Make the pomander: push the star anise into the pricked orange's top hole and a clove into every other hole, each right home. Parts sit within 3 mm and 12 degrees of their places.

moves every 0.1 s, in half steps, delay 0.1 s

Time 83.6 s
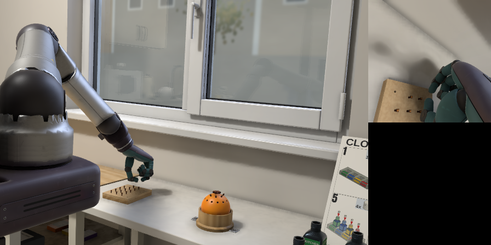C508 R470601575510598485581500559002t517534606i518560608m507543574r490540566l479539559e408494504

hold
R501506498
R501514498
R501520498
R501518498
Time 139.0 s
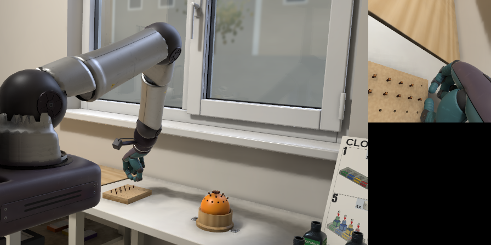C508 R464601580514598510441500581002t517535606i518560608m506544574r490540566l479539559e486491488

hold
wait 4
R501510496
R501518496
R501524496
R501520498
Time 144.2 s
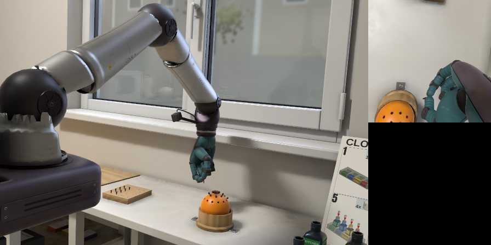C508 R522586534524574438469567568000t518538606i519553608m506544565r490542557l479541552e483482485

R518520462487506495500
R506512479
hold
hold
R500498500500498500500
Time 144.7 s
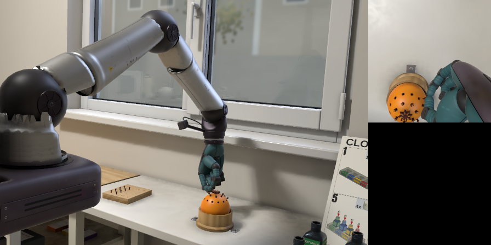C508 R527590526524567430473574562000t518538606i519553608m506544565r490542557l479541552e483484486

hold
hold
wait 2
R499500497
R498502495
R496502492
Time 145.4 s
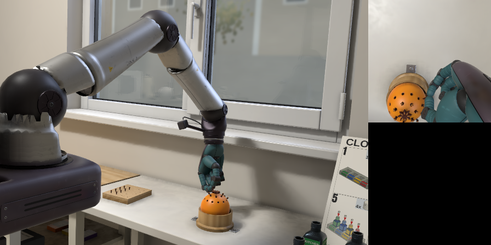C508 R527590527525567430473574561000t518538606i519553608m506544565r490542557l479541552e483485487

R497504490
R499504491
R500506489
R500506489
R500506489
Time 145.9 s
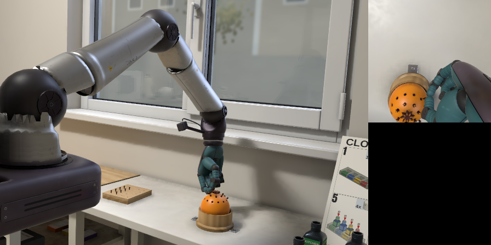C508 R526591525525567430473574561000t518538606i519553608m506544565r490542557l479541552e483484486

R500504489503498499500
R502504490
R500502489503496497500
R501504492503498499500
R499504491
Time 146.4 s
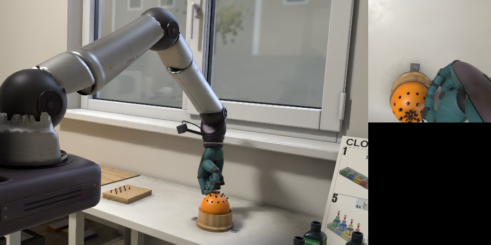C508 R527592523526568431473574562000t518538606i519553608m506544565r490542557l479541552e484483485

R501506492
R501504492
hold
R500502494
R499498497
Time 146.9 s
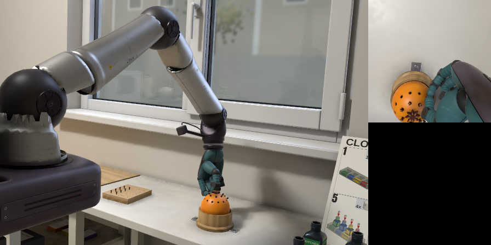C508 R527593522526568432472573562000t518538606i519553608m506544565r490542557l479541552e484483485

hold
hold
Rt501503498r500501500
hold
hold
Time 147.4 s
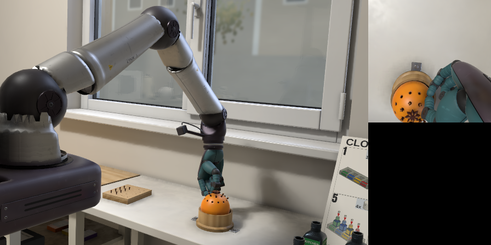C508 R527593522526568432472573562000t518538606i519553608m506544565r490542557l479541552e484483485

R500498500t500502499i500498499
Rt499500500i500500501r500499500
R499494504t500498500i500502500
R497490509t500495501i500505500
R492482521504498500500t500496500i499507499m500500502r500500502l500499501
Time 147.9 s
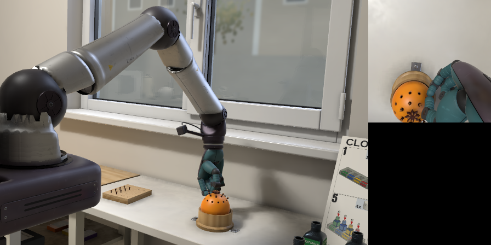C508 R527593523526568432472573562000t517537606i519553609m506544565r490542558l479541552e484483485

R486476531510496502500t500498500m500499505r500499504l500499504
R466472545518494504500m500500506l500499503
R447474557521492506500m500500506
R422478567527490508500m500500505r500500502l500500502
R405486572531490509500m500500502r500500502
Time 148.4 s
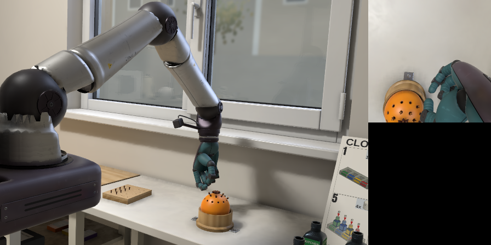C508 R522588531527574438469568567003t517534606i518560608m506544571r490540561l478540555e482480484

R393492569533488510500m500500502
R388496565533488510500r500500502l500500502
R387500563533488510500r500500502
R387502563534488511500
R387506563534488511500r500500502l501499502
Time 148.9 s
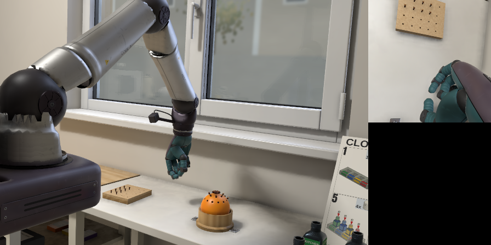C508 R500587546526587459459549577003t517534606i518560608m506543574r490540564l478540558e477473483

R386506560534488511500l501499501
R386510560534490511500
R387512558534488511500
R389518559532488512500
R392524556533488510500
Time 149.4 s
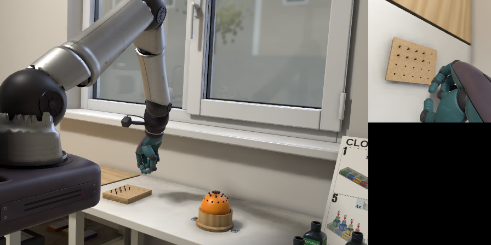C508 R475590561522596484449525582003t517534606i518560608m506543574r490540566l479539560e476473483

R403534549531490509500
R417542540529490509500
R445546527523492508500
R469542514517494506500
R490528505
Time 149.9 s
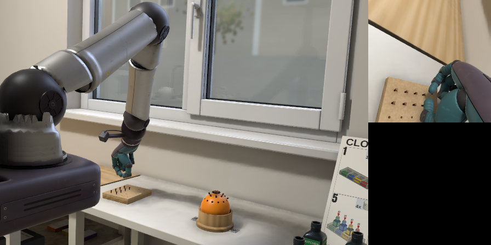C508 R455597572516599506442505581003t517534606i518560608m506543574r490540566l479539559e479481488

hold
R499502497
R500500496502500501500
hold
hold
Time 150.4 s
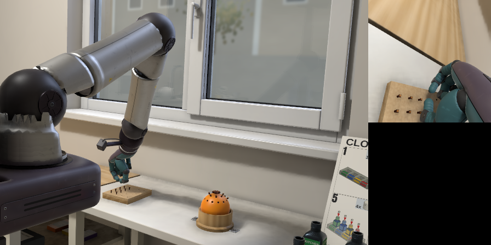C508 R454601573514599510441500581003t517534606i518560608m506543574r490540566l479539559e482486489

R501508498
R501516496
R501522496
R501518496
R501514498
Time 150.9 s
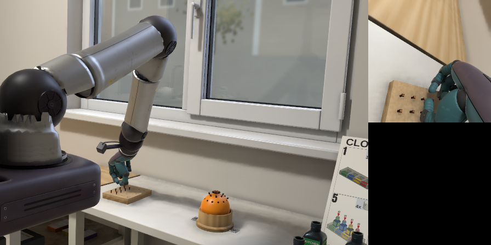C508 R454603573514598510441500581003t517534606i518560608m506543574r490540566l479539559e483488489

hold
R501502498
R501500498
hold
hold
hold
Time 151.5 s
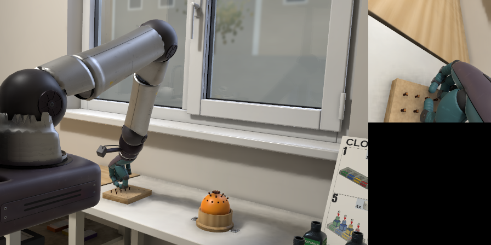C508 R454606573514598510441500581003t517534606i518560608m506543574r490540566l479539559e483490490

Rt500504500i500495500
hold
Rt500504500
Ri501495500
Ri501495500
Rt500497500i500499500
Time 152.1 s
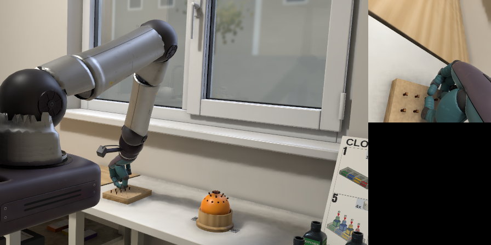C508 R454606573514598510441500581000t517538606i519554608m506543574r490540566l479539559e483490490

Rt500501498i500498498m500500499r500500499l500500499
Rt500503498i500497498m500500497r500500497l500500497
Rt501505498i501496498l501500497
Rm500500497r500500497
Rt501503499m500500497r500500497l501501498
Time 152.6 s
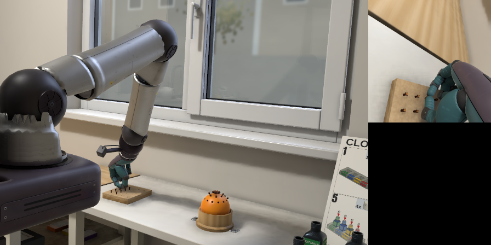C508 R454606573514598510441500581000t518538606i519553608m507544571r491540563l479539557e483490490

Rt500502499i500498499m500500497l500500498
Rm500500497r499501498l500501498
hold
R501496498l500501500
R501490498
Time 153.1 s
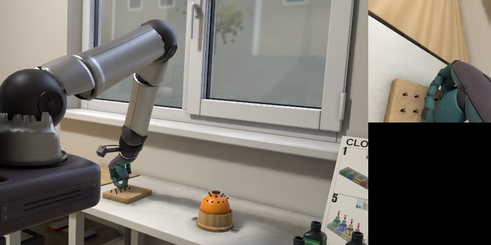C508 R454606573514598510441500581000t517538606i519553608m507544567r490541560l479540554e483490490

R501482498498500499500
R501470496497500497500
R510458491493500495500
R521448482488498491500
R543444469481498487500
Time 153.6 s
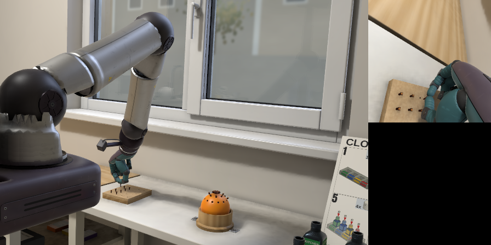C508 R455601573516598508441503580000t517538606i519553608m507544567r490541561l479541555e481485489

R569446453476498485500
R589454439471498481500
R600462432469498480500
R603470429469498480500
R603476429469500480500m500500501
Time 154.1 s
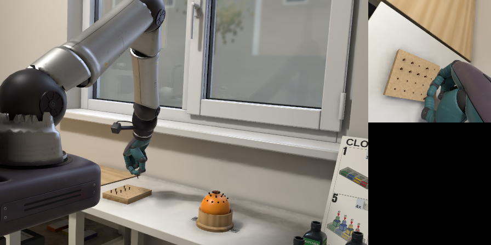C508 R471591561528596490441525577000t517538606i519553608m507544567r490541561l479541555e475473484

R605480428469498480500t500503499i500497499m500501500
R604482427469498480500i501497498m500501499r500501499l500500499
R604484425470498478500t501504498i501496498r500501498l500500498
R604488425470498478500m500500498
R604492425470498478500r500501498
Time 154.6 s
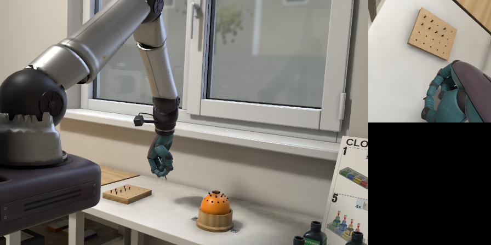C508 R494587545542586470446550568000t518538606i519552608m507545567r490542559l478541553e474469481

R602496425469498480500t500504498m500500498
R596504425469498480500
R586512429473500481500
R567520439476500485500
R549522454483500487500
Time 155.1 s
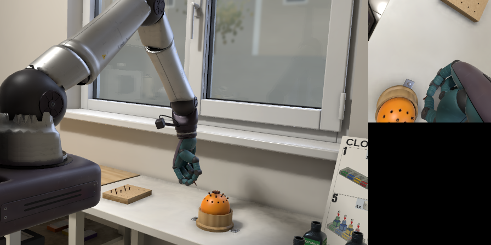C508 R515587530553571454454570554000t518538606i519552608m507545564r490542558l478541553e475470482

R531518469488498491500t500502499i500498499m500500501
Rm500500502r500499501l500500501
Rm500499503r500499502
Rl501500502
R499500497
hold
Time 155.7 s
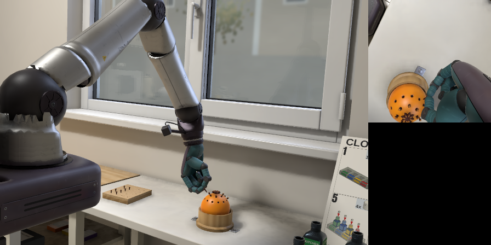C508 R521589524557565450457576549000t518538606i519552608m507544567r490542560l479540554e475473484

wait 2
R502502494
R503504492
R504508489
R504508489
R506506489499502502500
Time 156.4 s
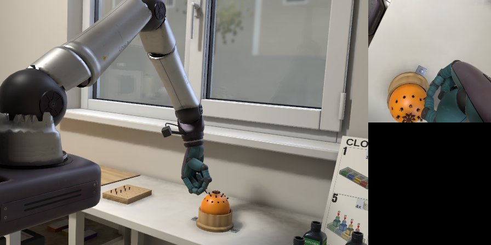C508 R521590524557565450457576549000t518538606i519552608m507543567r490542560l479541555e476473484

R507504492498506506500
R507504494497510509500
R507504494496512511500
R507504494497512509500
R507504494
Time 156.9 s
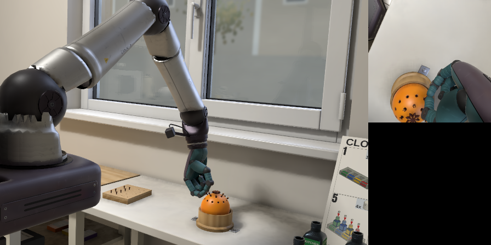C508 R522592522551567445456575550000t518538606i519552608m507543567r490542560l479541555e479476483

R505506493
R505504493
R503504492
hold
hold
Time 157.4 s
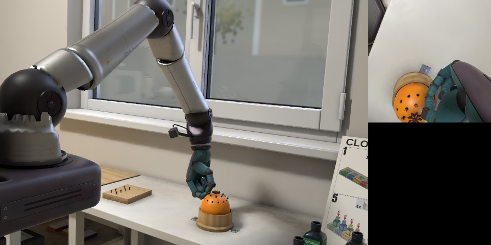C508 R523593521548567444456574551000t517538606i519552608m507543567r490542560l479541555e480477483

hold
R501500496
R501500498t500501500i500499500
R497496501t500498500i500502500
R493492506t500496500i500504500
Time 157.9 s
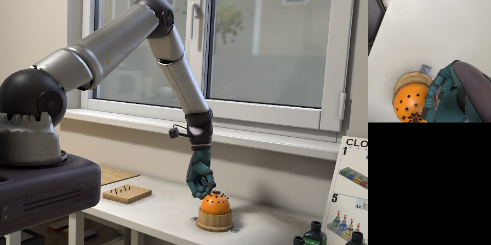C508 R523593521548567444456574550000t517537606i519552608m507543567r490542560l479541555e480477483

R486482516506500502500t500495500i499505500
R473476526511500504500t500499500i499506500m500500502r500500502l500500502
R456472539518500509500m500500505r500498503l500498503
R436474553523500513500t500501500m500500502r500498503l500499504
R418476568529500515500m500500502r500499503
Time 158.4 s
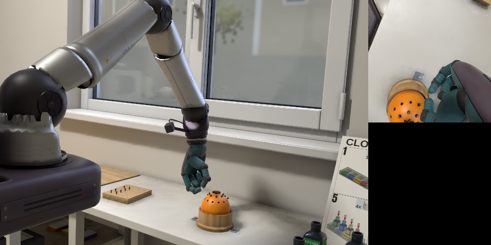C508 R518589527546572448454569555002t517535606i518559608m507543570r490540563l479539557e479474482

R403484573532500516500m499500502
R395492576534500517500r500500502l500500501
R391498575536500518500m500500502
R391502575535500519500m500500502r500500501
R391504575535500519500
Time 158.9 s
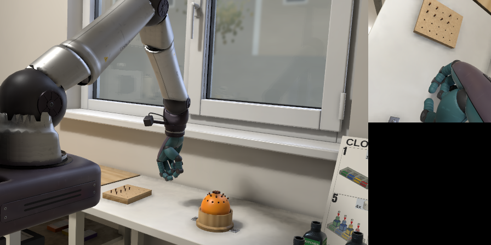C508 R496588543536587467447548569002t517534606i518560608m506543573r490540565l478539559e477470480

R392506573535500519500
R390512572536500518500
R391518571536500518500
R393524569536500518500
R407534562534500517500
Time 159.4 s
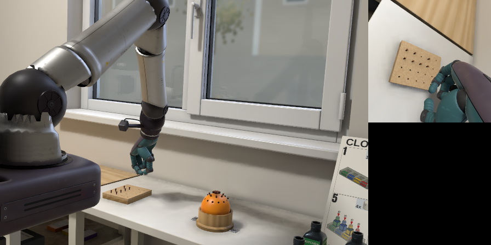C508 R472591560524597491442522578002t517534606i518560608m506543574r490540566l478539559e478472481

R424544551531500516500
R450548533523500513500
R472546517518500509500
R490530505
hold
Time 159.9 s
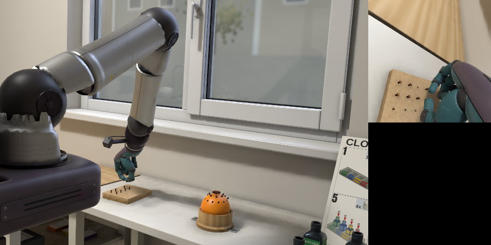C508 R459600570515598509441502580002t517534606i518560608m506543574r490540566l478539559e484483485

hold
hold
hold
R501510498
R501520498
R501524498
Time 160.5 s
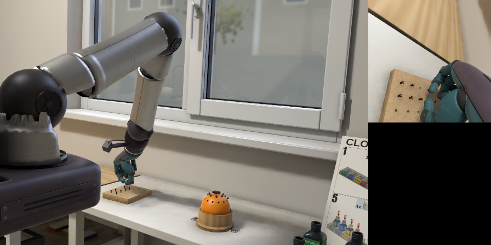C508 R459603570514598510441501580002t517534606i518560608m506543574r490540566l478539559e486487486

R501518498
R501512498
R501508498
hold
hold
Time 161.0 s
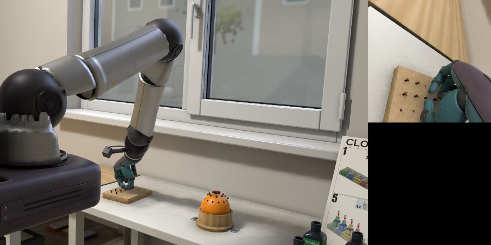C508 R459606570514598510441501581002t517534606i518560608m506543574r490540566l478539559e487489487

hold
Rt500504500i500495500
hold
hold
Rt500502500i500495500
Ri501495500
